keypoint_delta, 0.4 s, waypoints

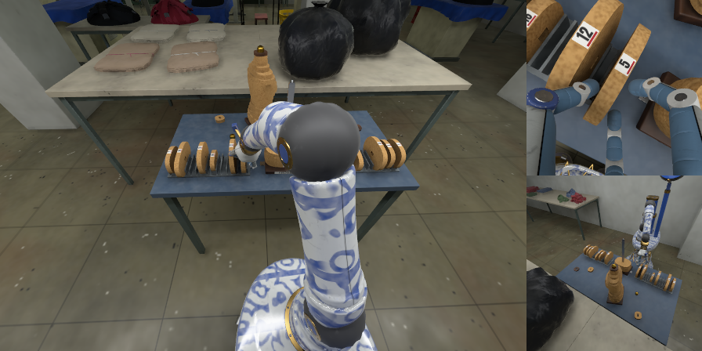R -71 547 586, -18 80 57, 98 12 13, 39, tips 0 -28 146, 23 14 146, -24 14 147. Base. Head -7 49. Camera 644, 0 75 66, 100 0 0

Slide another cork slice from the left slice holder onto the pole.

R501500500505500501493499499t500504500i497498500m504498500 B500500500 E500500
